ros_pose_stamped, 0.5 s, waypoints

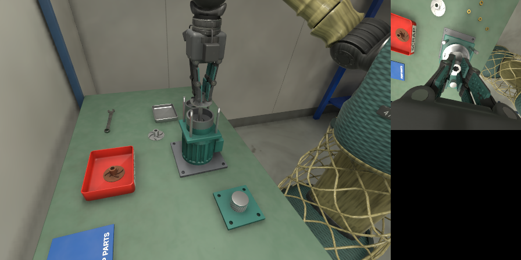R 643 -257 1006, 0 0 -100, -99 15 0, 15. Camera 869 151 1234, -37 -70 -61, -90 43 5
pose: {position: {x: 0.6429, y: -0.2570, z: 1.0064}, orientation: {x: 0.651, y: -0.759, z: -0.001, w: 0.001}}
gripper: {position: 0.0152}

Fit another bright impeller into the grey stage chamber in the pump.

pose: {position: {x: 0.6430, y: -0.2570, z: 0.9920}, orientation: {x: 0.668, y: -0.744, z: -0.001, w: 0.001}}
gripper: {position: 0.0004}
